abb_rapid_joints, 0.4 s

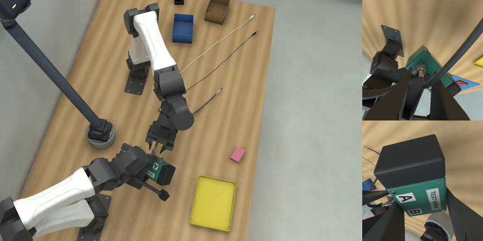R joints 44 -47 141 52 70 -116, 211 -126 953, 15 61 -78, -20 -75 -63, 60. L joints 58 10 90 51 60 -25, 214 -70 979, -19 -61 -76, 98 -7 -19, 32. Camera 351 -604 2168, -6 48 -88, 98 20 4
T_ROB_R: MoveAbsJ [43.9,-47.3,141.2,51.9,70.2,-115.6], vmax, fine, tool0;
T_ROB_R: g_MoveTo 59.8;
T_ROB_L: MoveAbsJ [57.7,10.5,89.6,51.5,60.4,-24.9], vmax, fine, tool0;
T_ROB_L: g_MoveTo 31.7;

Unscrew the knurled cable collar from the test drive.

T_ROB_R: g_MoveTo 49.7;
T_ROB_L: MoveAbsJ [64.8,-1.3,106.3,37.4,71.6,-61.0], vmax, fine, tool0;
